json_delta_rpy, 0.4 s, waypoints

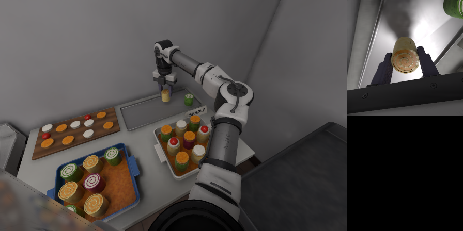R 787 294 77, -1 0 -100, -4 -100 0, 44. Base. Head 22 45. Camera 246 31 510, 66 26 -71, 37 -93 0

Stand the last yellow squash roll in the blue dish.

{"arm": {"position": {"x": -88.2, "y": -2.6, "z": 40.2}, "rotation": {"roll": 0.0, "pitch": -0.1, "yaw": 0.1}, "grip": 0.37}, "base": {"forward": -0.1, "left": 0.0, "turn_left": 0.0}}
